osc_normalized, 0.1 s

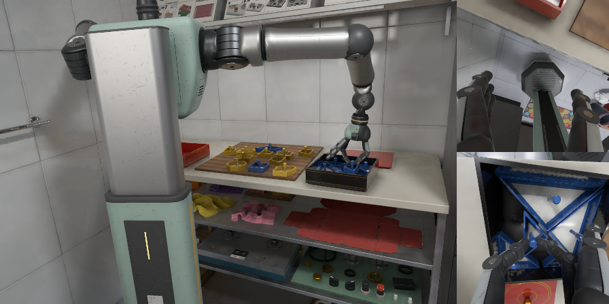R 336 -644 80, 3 12 -99, 27 95 12, 9, tips 0 -14 145, 23 90 139, 0 13 147, -23 95 136. L 371 135 166, 0 0 -100, -4 -100 0, 126, tips 0 76 145, 23 -74 147, 0 -74 147, -23 -74 147. Base. Camera -952 -377 495, 95 16 -27, 15 -99 -7

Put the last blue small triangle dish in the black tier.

[-0.001, 0.003, -0.035, 0.000, 0.000, 0.000, 1.00, 0.000, 0.000, 0.000, 0.000, 0.000, 0.000, 0.000, 0.000, 0.000, 0.000, 0.000, 0.000, 0.000, 0.000, 0.000, 0.000, 0.000, 0.000, -1.00, 0.000, 0.000, 0.000, 0.000, 0.000, 0.000, 0.000, 0.000, 0.000, 0.000, 0.000, 0.000, 0.000, 0.000, 0.000]
